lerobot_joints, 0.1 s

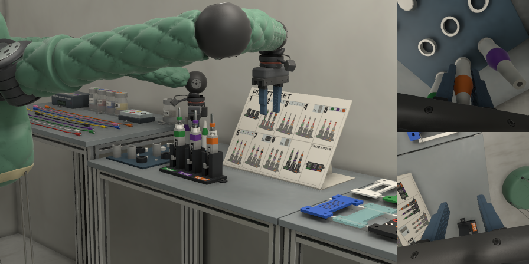R joints 123 66 -122 106 -79 85 -58, 726 -465 274, 0 0 -100, -100 -7 0, 46. L joints 90 25 -106 63 97 -75 -12, 997 180 55, 0 0 -100, 75 67 0, 23. Torso joints 707. Camera -619 -1731 591, 64 74 -20, 76 -65 0
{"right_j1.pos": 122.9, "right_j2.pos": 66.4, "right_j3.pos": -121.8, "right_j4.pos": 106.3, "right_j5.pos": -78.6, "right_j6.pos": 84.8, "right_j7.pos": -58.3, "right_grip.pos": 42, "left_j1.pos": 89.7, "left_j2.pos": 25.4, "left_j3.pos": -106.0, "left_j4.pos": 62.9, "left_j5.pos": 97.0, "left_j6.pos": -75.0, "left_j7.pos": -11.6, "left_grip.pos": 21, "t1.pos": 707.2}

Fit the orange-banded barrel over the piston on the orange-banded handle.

{"right_j1.pos": 122.9, "right_j2.pos": 66.4, "right_j3.pos": -121.8, "right_j4.pos": 106.4, "right_j5.pos": -78.6, "right_j6.pos": 84.8, "right_j7.pos": -58.3, "right_grip.pos": 42, "left_j1.pos": 91.5, "left_j2.pos": 26.0, "left_j3.pos": -104.7, "left_j4.pos": 64.0, "left_j5.pos": 97.2, "left_j6.pos": -77.4, "left_j7.pos": -11.1, "left_grip.pos": 0, "t1.pos": 707.3}
